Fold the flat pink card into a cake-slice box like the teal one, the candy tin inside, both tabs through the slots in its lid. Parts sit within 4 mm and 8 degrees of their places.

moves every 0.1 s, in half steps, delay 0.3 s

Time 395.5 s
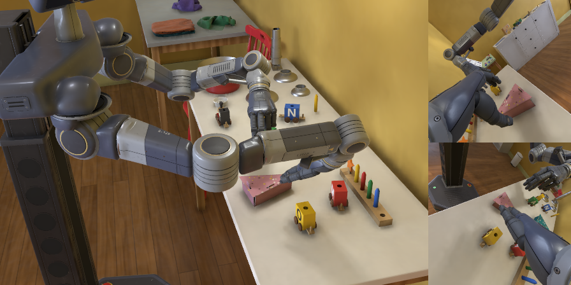C529 R547686508506599491446511584030t556604575i527644596m505653602r483645597l460623585e490631468 L517676567500594466499534594085t515503624i524403625m507403625r490459566l478461560e458665644

done
